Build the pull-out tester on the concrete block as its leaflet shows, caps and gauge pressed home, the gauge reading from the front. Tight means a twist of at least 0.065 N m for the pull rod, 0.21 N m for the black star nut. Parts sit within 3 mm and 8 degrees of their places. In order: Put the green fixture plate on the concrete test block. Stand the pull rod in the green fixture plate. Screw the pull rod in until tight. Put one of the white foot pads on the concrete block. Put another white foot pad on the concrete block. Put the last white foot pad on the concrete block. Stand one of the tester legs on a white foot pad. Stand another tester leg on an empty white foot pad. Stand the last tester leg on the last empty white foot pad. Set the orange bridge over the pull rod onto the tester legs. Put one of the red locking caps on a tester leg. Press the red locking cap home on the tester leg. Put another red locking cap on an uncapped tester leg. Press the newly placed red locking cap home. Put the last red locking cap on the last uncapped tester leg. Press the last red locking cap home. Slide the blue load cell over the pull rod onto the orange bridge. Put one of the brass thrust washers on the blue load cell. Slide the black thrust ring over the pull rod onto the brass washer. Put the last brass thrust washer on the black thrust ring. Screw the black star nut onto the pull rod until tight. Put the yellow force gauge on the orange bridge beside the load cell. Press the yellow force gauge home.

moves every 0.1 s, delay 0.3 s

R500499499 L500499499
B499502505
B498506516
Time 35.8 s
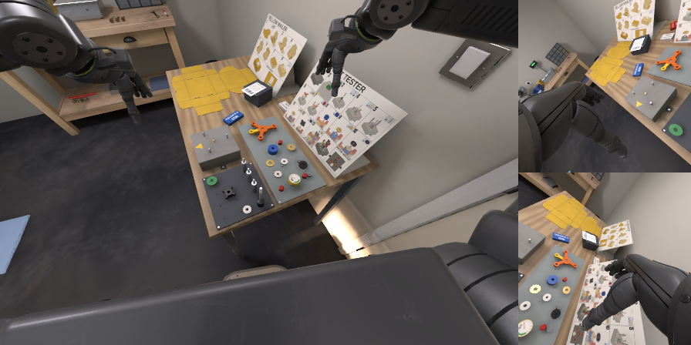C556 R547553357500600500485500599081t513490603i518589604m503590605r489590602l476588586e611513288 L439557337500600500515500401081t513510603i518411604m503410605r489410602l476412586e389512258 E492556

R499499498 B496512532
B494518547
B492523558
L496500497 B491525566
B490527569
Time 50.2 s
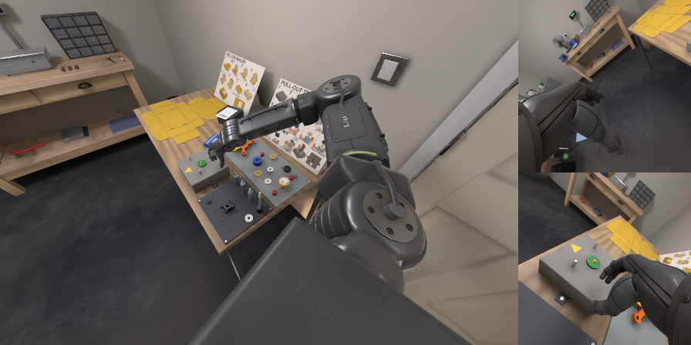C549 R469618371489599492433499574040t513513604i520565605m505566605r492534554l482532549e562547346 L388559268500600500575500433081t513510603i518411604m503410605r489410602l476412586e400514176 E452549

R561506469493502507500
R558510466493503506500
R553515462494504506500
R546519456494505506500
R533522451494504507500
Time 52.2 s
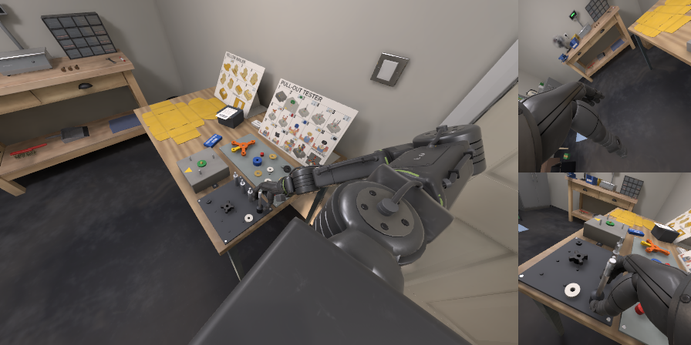C549 R506632333467591474438500579040t513513604i520565605m505566605r492534555l482533550e600555317 L388559269500600500575500433081t513510603i518411604m503410605r489410602l476412586e400514177 E452549

R500512499e493500510
Rt500504500i500496500m500495500
Rt500503500i500496500m500495500
Rt500503500i500496500m500495500
R501500499t500503500i500496500m500495500
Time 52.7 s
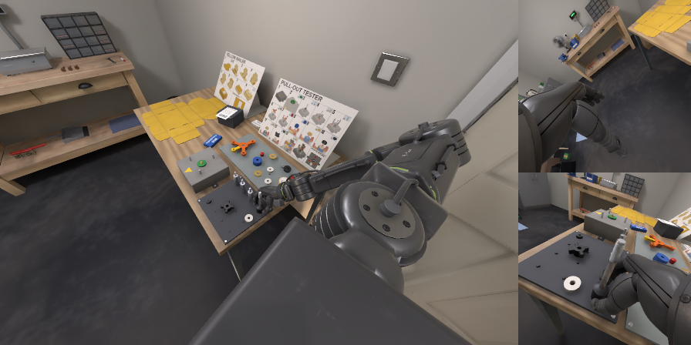C549 R506639333467591474438500579031t513517604i520561605m505561605r492534555l482533550e596556322 L388559269500600500575500433081t513510603i518411604m503410605r489410602l476412586e400514177 E452549

Rt499503500i500496500m500495500
Rt499504500i500496500m499500500
Rt500501500i500501500m500499500
Rt501508498i499497499m500496498r500500499l500500499
Rt501514496i499494498m500492497r500500497l500500498
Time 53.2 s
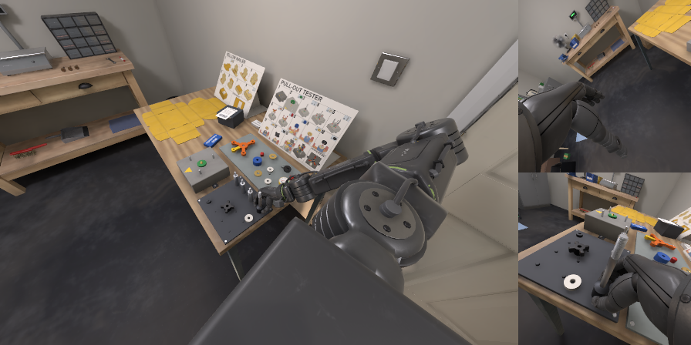C549 R506639333467591474438500579023t513521605i520556605m505556606r492534555l482533550e596556322 L388559269500600500575500433081t513510603i518411604m503410605r489410602l476412586e400514177 E452549

Rt501515496i499492498m500491497l501500498
R500496499t501515496i499492498m500491497l501500498
R500490500i499492498r500500498l501500498e502492500
R501483500r500500498e504487498
R503477502499499500500t501516495m499491497r500500498l500500498e506482496
R504469506e507477493 Le500500501
R502458512t501517495i499492498r500500498l500500498
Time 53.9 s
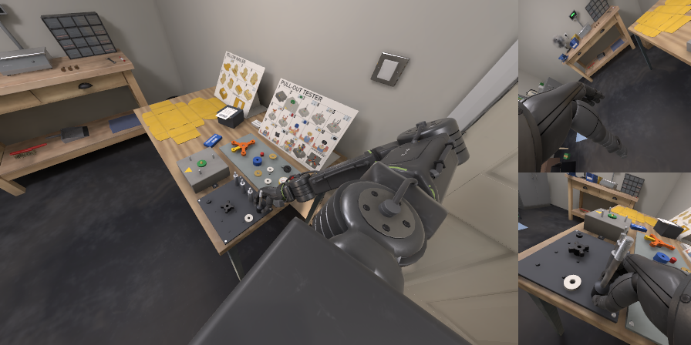C549 R506637333467591474438500579020t513522604i520555605m506554605r492534552l483533547e596554322 L388559269500600500575500433081t513510603i518411604m503410605r489410602l476412586e400514177 E452549

R494451519t501518494i499491497m500490496r500500498
R481449525501501500500l500501498
R468454530501502501500r499501499
R457463534
R451474536500501501500
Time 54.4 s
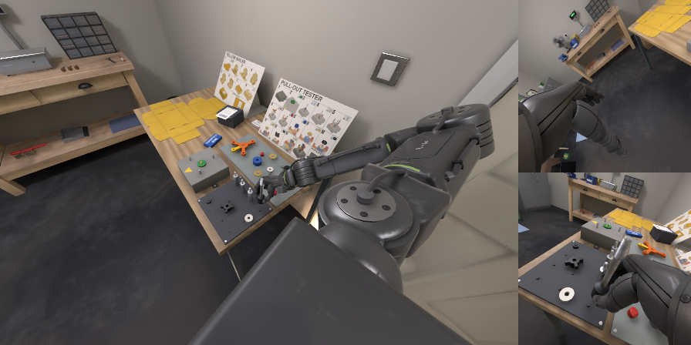C549 R506622338468591473438501578019t513522604i520554605m505554605r492534549l482533544e598544320 L388559269500600500575500433081t513510603i518411604m503410605r489410602l476412586e400514177 E452549

R447484537r500501499l500501499
R445493538
R445500538501499501500
R445505538
R446509538e445520529
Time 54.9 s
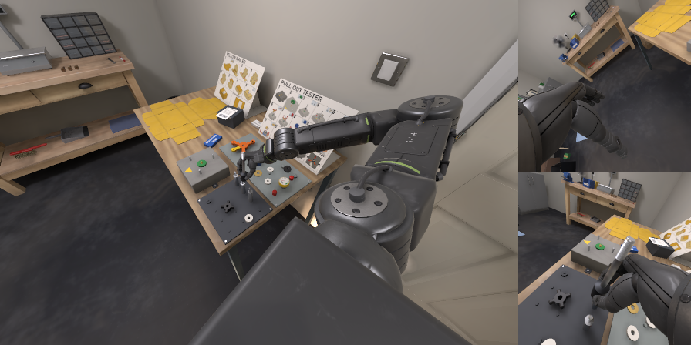C549 R487610353467591473439501579019t513522604i520554605m505554605r492535548l482535543e585549333 L388559269500600500575500433081t513510603i518411604m503410605r489410602l476412586e400514177 E452549

R446512538
R446514538501501500500
R447516536
R449516534
R456514529
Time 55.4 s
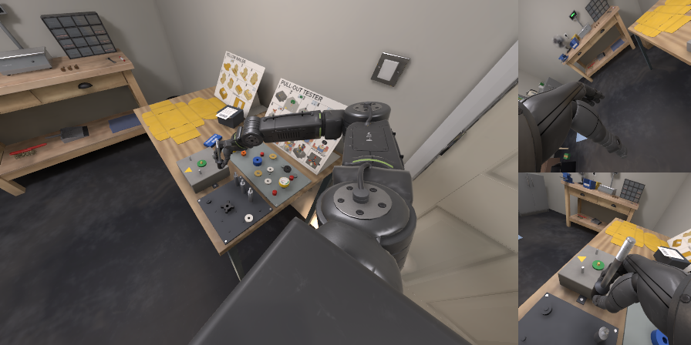C549 R464614369467590473437501578019t513522604i520554605m505554605r492535547l482535543e562558345 L388559269500600500575500433081t513510603i518411604m503410605r489410602l476412586e400514176 E452549

R465511522
R477507514t503518495r500501500
hold
hold
hold
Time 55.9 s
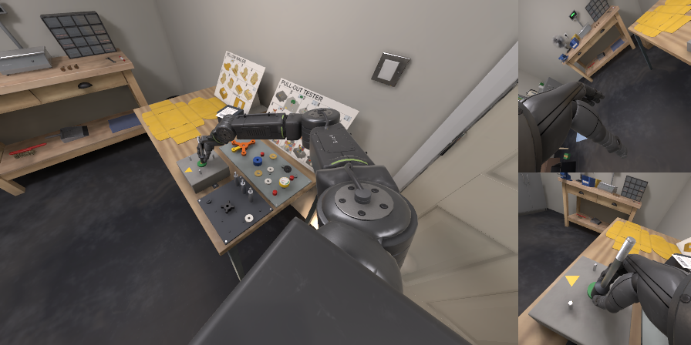C549 R445620382467590472438501578019t513522604i520554605m505554605r492535547l482535543e542565348 L388559268500600500575500433081t513510603i518411604m503410605r489410602l476412586e401514176 E452549

hold
hold
R500501499504500498500
R500503498507500495500t501519494
R500505498507500495500
